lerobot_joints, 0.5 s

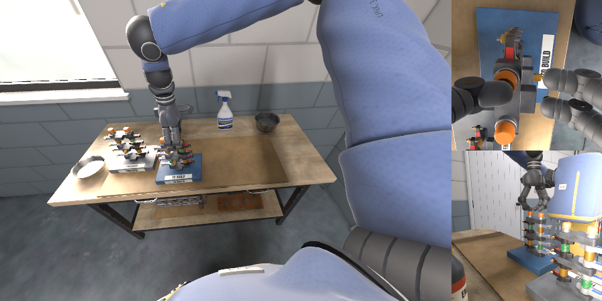R joints 120 17 -109 114 -69 22 16, 640 47 233, 0 1 -100, -99 17 0, 26, tips 0 -24 156, 15 24 160, -15 24 160. Torso joints 699. Base. Head -15 45. Camera 135 -25 656, 67 -18 -72, -26 -97 0
{"j1.pos": 120.0, "j2.pos": 17.0, "j3.pos": -108.5, "j4.pos": 113.8, "j5.pos": -69.3, "j6.pos": 22.1, "j7.pos": 16.0, "grip.pos": 17, "thumb_x.pos": 0.0, "thumb_y.pos": -24.3, "thumb_z.pos": 156.0, "index_x.pos": 15.2, "index_y.pos": 23.8, "index_z.pos": 159.7, "middle_x.pos": -15.2, "middle_y.pos": 24.1, "middle_z.pos": 159.9, "t1.pos": 699.1, "forward.pos": 0.0, "left.pos": 0.0, "turn_left.pos": 0.0, "pan.pos": -15.1, "tilt.pos": 45.4}

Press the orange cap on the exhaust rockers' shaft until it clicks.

{"j1.pos": 118.6, "j2.pos": 16.8, "j3.pos": -109.2, "j4.pos": 113.7, "j5.pos": -68.8, "j6.pos": 20.8, "j7.pos": 15.9, "grip.pos": 18, "thumb_x.pos": 0.0, "thumb_y.pos": -26.2, "thumb_z.pos": 159.6, "index_x.pos": 15.2, "index_y.pos": 23.9, "index_z.pos": 159.6, "middle_x.pos": -15.2, "middle_y.pos": 24.8, "middle_z.pos": 159.8, "t1.pos": 698.1, "forward.pos": 0.0, "left.pos": 0.0, "turn_left.pos": 0.0, "pan.pos": -15.1, "tilt.pos": 45.4}
